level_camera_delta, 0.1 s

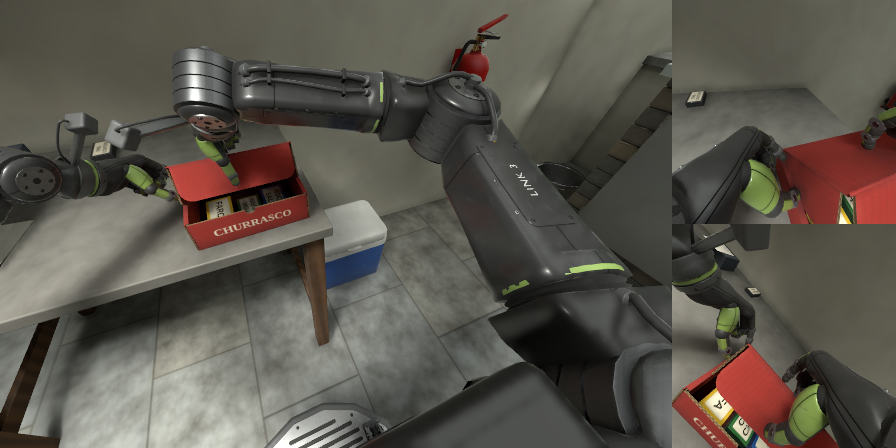R -214 273 421, 0 97 22, -57 -18 80, 42, tips 14 5 124, 15 81 125, 7 44 69, -9 40 61, -21 40 55. L -334 335 431, 59 76 25, 39 0 -92, 26, tips 15 -18 124, 15 -76 125, 7 -44 74, -10 -40 66, -21 -39 60. Base. Camera 425, 0 72 70, 100 0 0

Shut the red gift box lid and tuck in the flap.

R498508504508497506485t502506500i500501501m500500498r500501499l500499499 L501505501500500500497t497497500i500501500m500500500r500500500l500500500 B500500500
